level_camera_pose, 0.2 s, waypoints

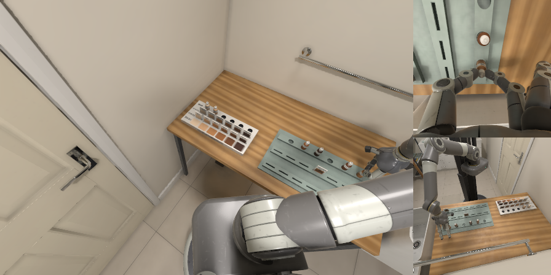R 755 811 345, 4 100 6, 56 -8 82, 10, tips 0 -19 175, 30 116 164, 0 15 177, -30 118 163. Base. Camera 893, 0 84 55, 100 0 0
R689703336504600506556492582010t500500500i500500500m500500500r500500500 B500500500

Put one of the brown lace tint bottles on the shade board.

R688696337504600506556492582000t500513495i500493505m500481492r500492506
